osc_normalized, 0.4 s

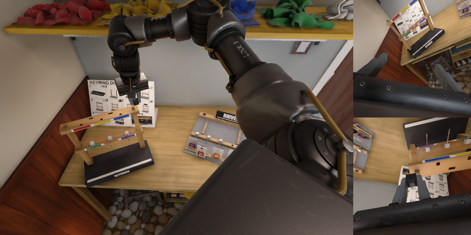R 617 -324 364, 19 -8 -98, 35 94 -1, 22. L 342 139 267, 75 -59 -30, -59 -41 -69, 110. Base. Head -45 46. Camera 108 -56 826, 49 -49 -72, -71 -71 0

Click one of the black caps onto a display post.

[0.045, 0.042, -0.070, 0.003, 0.004, -0.031, 0.89, 0.000, 0.000, 0.000, 0.000, 0.000, 0.000, -1.00, 0.000, 0.000, 0.000, 0.000, 0.000]
